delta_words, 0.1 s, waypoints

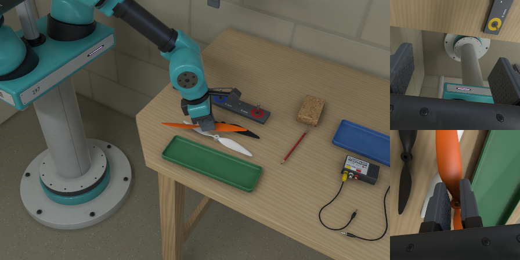R 59 777 806, 32 95 0, 0 1 -100, 15. L 101 578 1157, 0 100 0, -54 0 -84, 94. Camera 1658, 2 71 71, 100 -3 0

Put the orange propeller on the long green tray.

R right 14 down 23 near 66 cw 18 close 14 L right 0
